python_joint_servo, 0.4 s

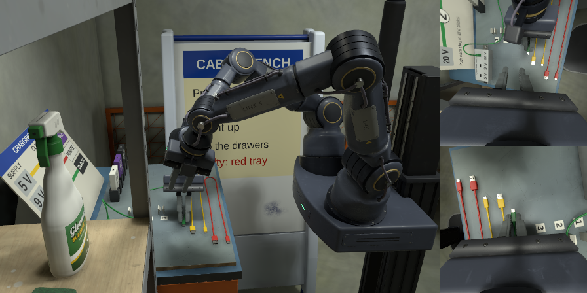R joints -13 63 17 76 -13 38 -59, 530 115 27, 1 47 -88, 100 -2 0, 9. L joints 18 25 24 97 -19 44 102, 536 189 170, 31 -28 -91, -95 -5 -31, 23. Torso joints 526. Base. Camera 476 1046 630, -5 -92 -38, -100 5 0
right.servo_j([-0.221, 1.105, 0.300, 1.335, -0.218, 0.672, -1.035])
right.gripper.move(0.009)
left.servo_j([0.306, 0.434, 0.415, 1.687, -0.340, 0.762, 1.782])
left.gripper.move(0.023)
torso.move(0.526)
base.move(0.000, 0.000, 0.000)

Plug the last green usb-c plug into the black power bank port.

right.servo_j([-0.280, 0.980, 0.251, 1.369, -0.321, 0.756, -1.088])
right.gripper.move(0.000)
